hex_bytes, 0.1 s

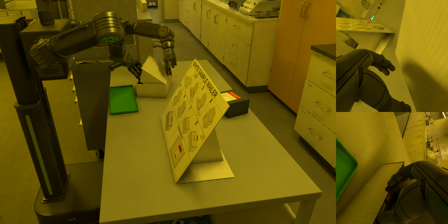R -163 539 1361, 51 86 1, 3 -3 100, 44, tips 11 11 104, 19 68 105, 5 67 105, -8 33 55, -18 33 50. L -4 517 1364, 15 99 -6, 2 6 100, 62, tips 13 -2 105, 20 -77 106, 5 -77 105, -8 -34 55, -18 -33 50. Base. Camera 621, -1 49 87, 100 2 0

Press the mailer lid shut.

8008008008008008007698008008008008008008008008008008008008008008008A98357607E47EF7FA360800800800800800800800800800800800800800800800800800800
